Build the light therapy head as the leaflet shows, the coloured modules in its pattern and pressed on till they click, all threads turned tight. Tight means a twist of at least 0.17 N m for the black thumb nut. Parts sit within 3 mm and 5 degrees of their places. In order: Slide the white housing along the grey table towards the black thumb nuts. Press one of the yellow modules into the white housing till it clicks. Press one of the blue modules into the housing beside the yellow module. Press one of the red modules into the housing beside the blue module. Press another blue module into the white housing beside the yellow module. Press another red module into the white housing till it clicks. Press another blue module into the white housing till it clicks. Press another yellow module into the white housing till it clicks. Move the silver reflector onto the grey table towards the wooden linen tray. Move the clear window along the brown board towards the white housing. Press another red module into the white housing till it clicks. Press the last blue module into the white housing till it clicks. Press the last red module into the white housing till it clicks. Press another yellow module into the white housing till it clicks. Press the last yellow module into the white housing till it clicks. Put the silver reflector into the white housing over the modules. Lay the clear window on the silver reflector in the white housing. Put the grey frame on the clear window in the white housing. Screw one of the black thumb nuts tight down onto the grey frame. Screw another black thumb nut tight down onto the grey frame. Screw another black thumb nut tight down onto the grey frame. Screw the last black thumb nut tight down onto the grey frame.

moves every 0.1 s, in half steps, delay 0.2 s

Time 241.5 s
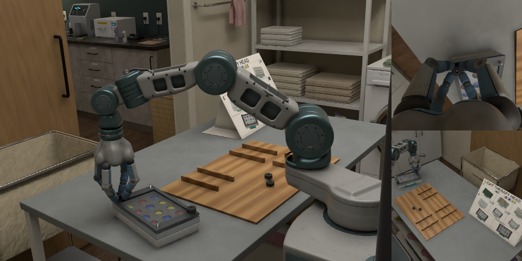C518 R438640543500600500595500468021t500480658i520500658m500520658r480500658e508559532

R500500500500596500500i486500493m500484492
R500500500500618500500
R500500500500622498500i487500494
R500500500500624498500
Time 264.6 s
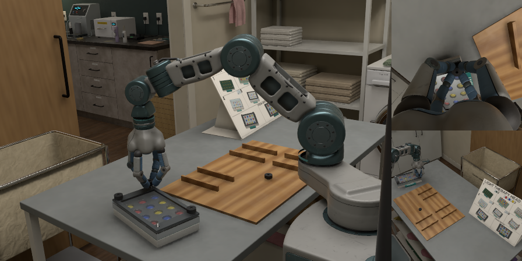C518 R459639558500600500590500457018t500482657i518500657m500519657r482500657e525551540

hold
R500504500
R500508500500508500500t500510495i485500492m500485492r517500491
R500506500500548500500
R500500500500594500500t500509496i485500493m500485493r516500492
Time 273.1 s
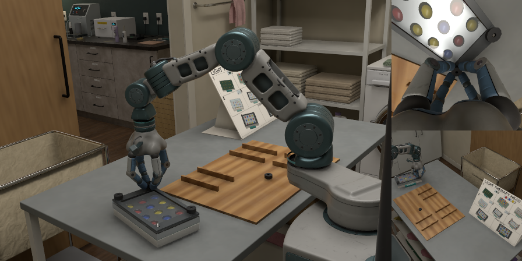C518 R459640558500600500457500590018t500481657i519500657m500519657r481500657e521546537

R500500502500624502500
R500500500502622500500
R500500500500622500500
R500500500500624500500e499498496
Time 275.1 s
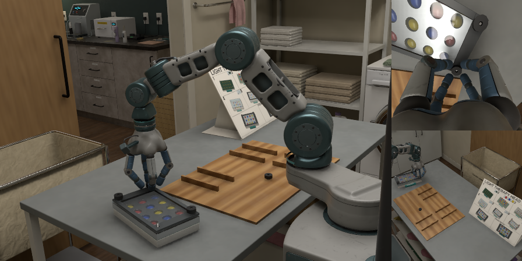C518 R459640558500600500464500593031t500475657i525500657m500525658r475500658e522546537

R500500500500376500500
R500500500500376500500
R500500500500378500500
R500500500500378500500e503512507
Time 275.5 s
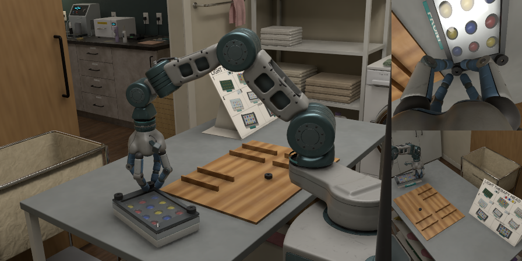C518 R459640558500600500404500530031t500475657i525500657m500525658r475500658e522547538

R500500500500378500500
R500500500500376500500
R500500500500376500500
R500500500502378500500
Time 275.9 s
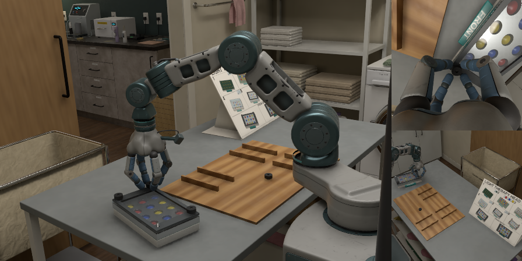C518 R459640558500600500417500444031t500475657i525500657m500525658r475500658e523549539

R500500500502378500500
R500498500500378500500
R500498500500376500500
R500500500500376500500e506510503
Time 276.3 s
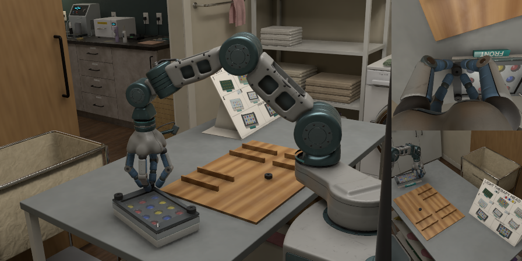C518 R459640558500600500492500400031t500475657i525500657m500525658r475500658e524549539

R500502498500378500500
R500502500500400500500t500505500i495500500m500495500r505500500
R500500500500436502500
R500500500500468500500t500505500i495500500m500495500r505500500
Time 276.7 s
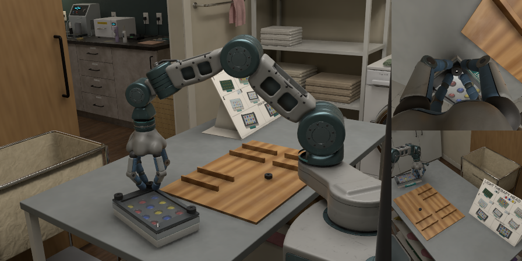C518 R459640558500600500573500432031t500475657i525500657m500525658r475500658e524551540

Rt500505500i495500500m500494500r505500500
Rt500501500i499500500m500497500r501500500
Rt500504498i494500497m500494497r506500497
Rt500507496i488500494m500488493r512500494
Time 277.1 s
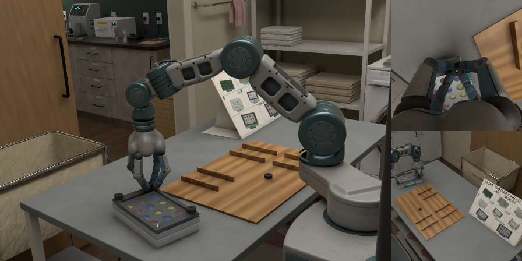C518 R459640558500600500591500458022t500480658i521500658m500521658r480500658e524551540

R500500500500508500500t500510495i484500492m500484491r516500492
R500500500500550502500
R500498500500596500500i486500493
R500498500500618500500
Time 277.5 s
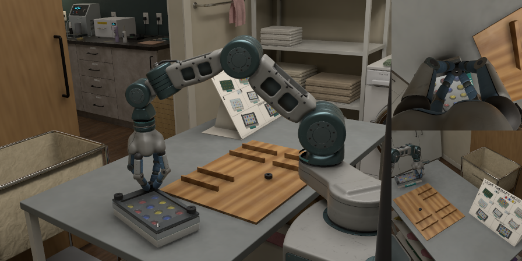C518 R459641558500600500590500456019t500481657i519500657m500519657r481500657e524551540

R500500500500622500500
R500498500500624500500e502500500
R500498500500624500500
R500498500500624500500
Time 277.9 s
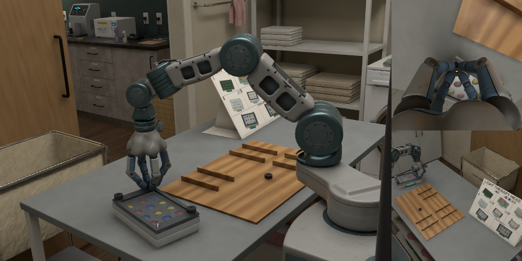C518 R459641558500600500533500406019t500481657i519500657m500519657r481500657e524550539

R500500500500624500500
R500498500500622500500
R500498500500622500500
R500500500498624500500
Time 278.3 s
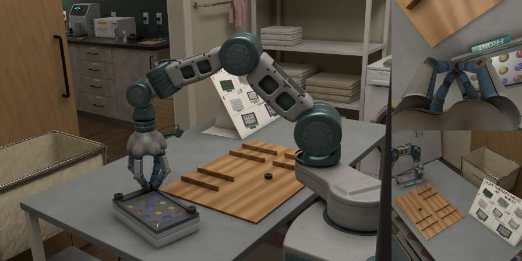C518 R459641558500600500446500416019t500481657i519500657m500519657r481500657e524549539

R500498500498624500500
R500498500500624500500
R500498500500622500500
R500498500500622500500e498498500
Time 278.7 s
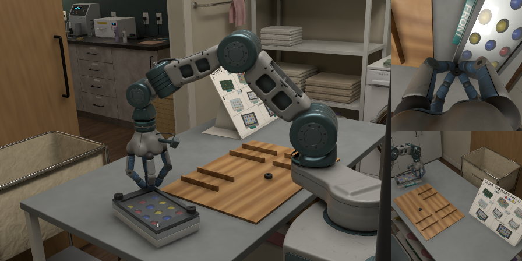C518 R459641558500600500401500489019t500481657i519500657m500519657r481500657e523548538

R500500500500624500500
R500498500500624500500
R500498500500624500500
R500498500500622500500
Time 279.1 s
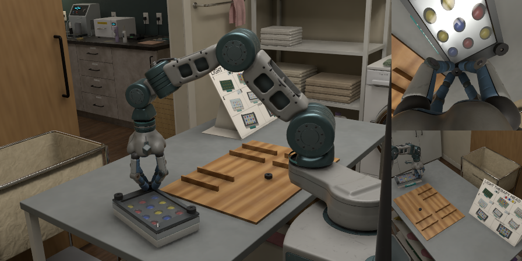C518 R459641558500600500430500571019t500481657i519500657m500519657r481500657e522547537

R500498500500622500500
R500498500500624500500
R500498500500624502500
R500498500502622500500e501498496
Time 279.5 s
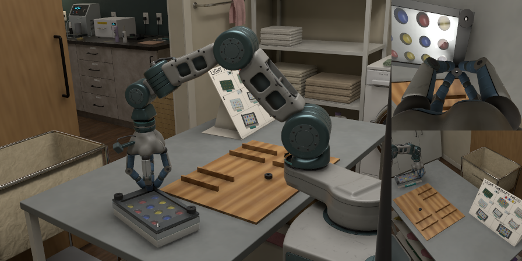C518 R459641558501600500511500599019t500481657i519500657m500519657r481500657e520545536

R500498500500622500500
R500498500500624500500
R500498500500618500500t500507497i489500495m500489495r511500495
R500498500500584500500t500502499i496500498m500496498r504500498
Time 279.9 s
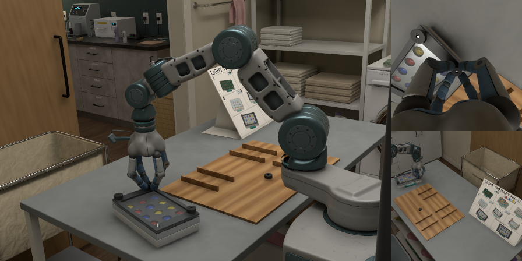C518 R459641558500600500585500553019t500481657i519500657m500519657r481500657e520544535

R500498500500540500500t500499500i501500500m500501500r499500500
R500498500500470500500t500497500i503500500m500503500r497500500
R500496500500410500500t500495500i505500500m500504500r496500500
R500496500500382500500t500496500
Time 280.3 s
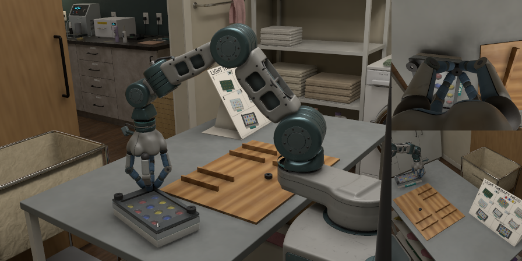C518 R459641558500600500600500495021t500480657i520500657m500520658r480500658e519543534

R500498500500378500500m500503500r497500500
R500500500500376500500t500499500r498500500
R502502500500376500500
R502500500500378500500
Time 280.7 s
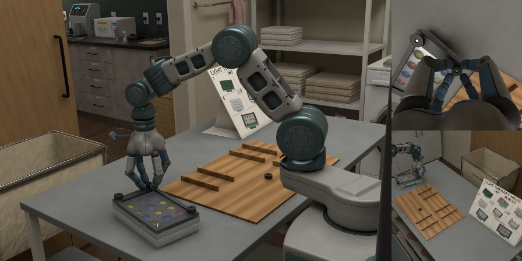C518 R459640558500600500577500564030t500475657i525500657m500524658r476500658e520544535

R500500500500378500500e508510510
R500500500500376500500
R500500502500376500500
R500500500500376500500
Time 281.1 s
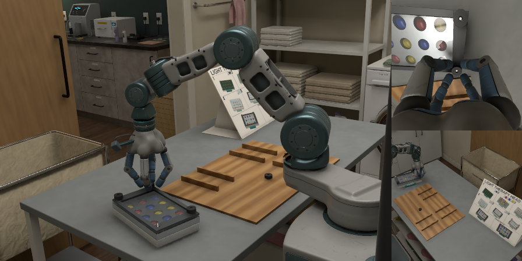C518 R459640558500600500498500600031t500475657i525500657m500525658r475500658e521545536

R500500500500378500500
R500500500498378500500
R500500500500378500500
R500500500500376500500
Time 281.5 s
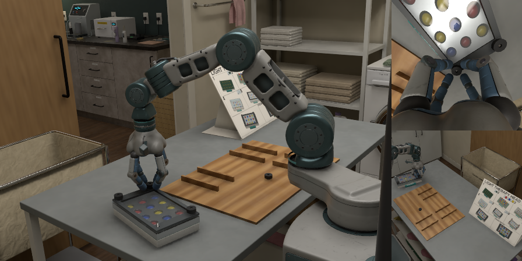C518 R459640558500600500420500560031t500475657i525500657m500525658r475500658e522547537

R500500500500376500500
R500500500500378500500
R500500500500378500500e507510505
R500498498500376500500
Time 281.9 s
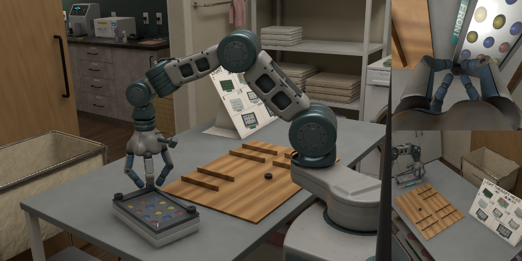C518 R459640558500600500403500475031t500475657i525500657m500525658r475500658e523548538

R502500500500376500500
R498500500500378500500
R498500500500378500500
R500500500500378500500
